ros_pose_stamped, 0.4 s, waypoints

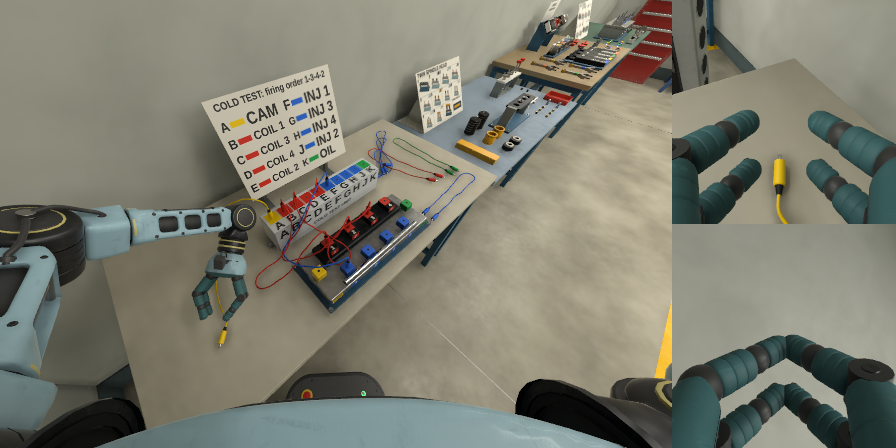R 395 -171 1544, 51 60 61, -1 -71 71, 0, tips 19 -3 129, 19 6 130, -19 5 130, -19 -5 130. L 291 259 934, -88 15 -44, 4 97 25, 30, tips 19 23 131, 19 -23 131, -19 -23 131, -19 24 131. Base. Head -2 52. Camera 128 -3 1458, 61 -2 -79, -4 -100 0
right_pose: {position: {x: 0.3952, y: -0.1712, z: 1.5442}, orientation: {x: 0.241, y: 0.367, z: 0.892, w: 0.105}}
right_gripper: {position: 0.0000}
right_thumb: {thumb_x: 0.0186, thumb_y: -0.0035, thumb_z: 0.1292}
right_index: {index_x: 0.0186, index_y: 0.0055, index_z: 0.1304}
right_middle: {middle_x: -0.0186, middle_y: 0.0046, middle_z: 0.1302}
right_ring: {ring_x: -0.0186, ring_y: -0.0045, ring_z: 0.1302}
left_pose: {position: {x: 0.2914, y: 0.2590, z: 0.9342}, orientation: {x: 0.049, y: -0.848, z: -0.118, w: 0.514}}
left_gripper: {position: 0.0297}
left_thumb: {thumb_x: 0.0185, thumb_y: 0.0226, thumb_z: 0.1311}
left_index: {index_x: 0.0186, index_y: -0.0233, index_z: 0.1312}
left_middle: {middle_x: -0.0186, middle_y: -0.0234, middle_z: 0.1310}
left_ring: {ring_x: -0.0186, ring_y: 0.0237, ring_z: 0.1308}
base: {forward: 0.0000, left: 0.0000, turn_left: 0.000}
head: {pan: -0.036, tilt: 0.909}

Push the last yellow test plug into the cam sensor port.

right_pose: {position: {x: 0.3954, y: -0.1710, z: 1.5442}, orientation: {x: 0.241, y: 0.367, z: 0.892, w: 0.105}}
right_thumb: {thumb_x: 0.0186, thumb_y: 0.0222, thumb_z: 0.1111}
right_index: {index_x: 0.0186, index_y: -0.0342, index_z: 0.0966}
right_middle: {middle_x: -0.0186, middle_y: -0.0336, middle_z: 0.0964}
right_ring: {ring_x: -0.0186, ring_y: 0.0336, ring_z: 0.0964}
left_pose: {position: {x: 0.2614, y: 0.2837, z: 0.8857}, orientation: {x: -0.041, y: -0.854, z: -0.030, w: 0.518}}
left_gripper: {position: 0.0300}
left_thumb: {thumb_x: 0.0185, thumb_y: 0.0228, thumb_z: 0.1311}
left_index: {index_x: 0.0186, index_y: -0.0240, index_z: 0.1312}
left_middle: {middle_x: -0.0186, middle_y: -0.0239, middle_z: 0.1308}
left_ring: {ring_x: -0.0186, ring_y: 0.0234, ring_z: 0.1307}
base: {forward: 0.0000, left: -0.0001, turn_left: 0.000}
head: {pan: -0.034, tilt: 0.909}
